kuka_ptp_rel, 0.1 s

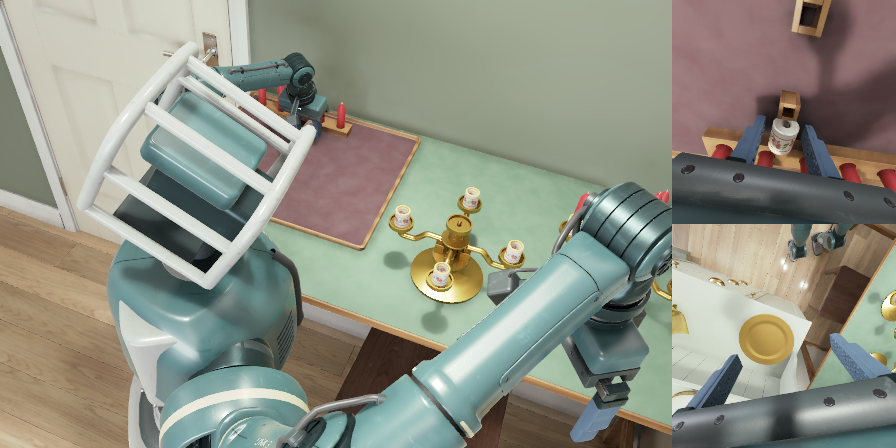R joints -13 145 42 74 -39 115 -157, 372 -305 473, 0 0 -100, 0 100 0, 110. L joints 103 103 -111 80 81 -68 32, 302 708 21, 16 20 -97, -79 61 0, 45. Torso joints 467. Base. Camera 58 -603 1040, 17 68 -71, 98 -20 4

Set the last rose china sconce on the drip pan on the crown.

L: PTP_REL {A1 -0.01, A2 -0.01, A3 0.04, A4 0.00, A5 0.00, A6 -0.05, A7 -0.01}
L: GRIP(5.5)
